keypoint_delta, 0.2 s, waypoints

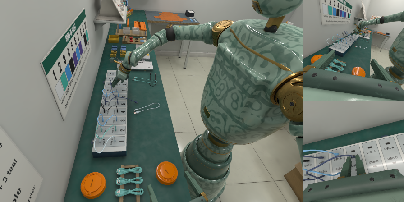R -182 620 830, -53 85 -5, -10 0 100, 14. L 96 490 199, -36 21 91, 93 1 37, 110. Base. Camera 717, 6 66 75, 100 -9 0

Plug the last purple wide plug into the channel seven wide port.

R476508497498499514501499486 L500500500501500500501500500 B500500500
